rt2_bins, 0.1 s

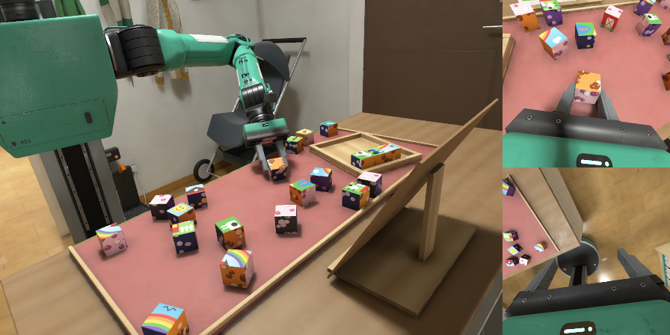R 514 -199 331, 0 0 -100, 0 -100 0, 110. L 397 452 37, 71 -19 -68, -26 -96 -1, 40. Base. Camera 1077 72 385, -83 38 -41, 46 88 -11

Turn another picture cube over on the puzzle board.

0 128 128 128 128 128 128 0 128 128 127 128 128 128 128 128 128 128
